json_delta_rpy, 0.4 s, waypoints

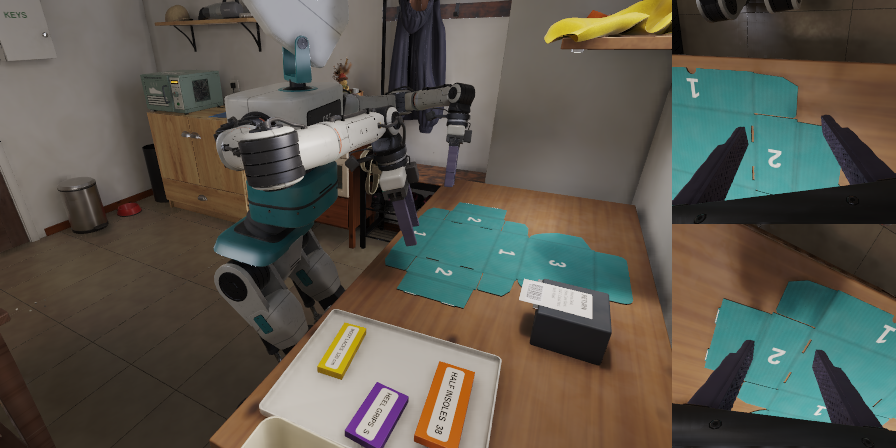R 413 -129 105, 26 13 -96, -16 98 9, 70. L 439 254 94, 1 -28 -96, -7 96 -28, 88. Base. Camera 582 -931 519, -37 82 -44, 92 40 -2

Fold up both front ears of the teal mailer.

{"right": {"position": {"x": -22.6, "y": -21.6, "z": -54.4}, "rotation": {"roll": -5.9, "pitch": 11.9, "yaw": -9.1}, "grip": 0.07}, "left": {"position": {"x": -5.5, "y": 11.6, "z": -45.3}, "rotation": {"roll": 12.5, "pitch": 0.0, "yaw": -11.6}, "grip": 0.41}}
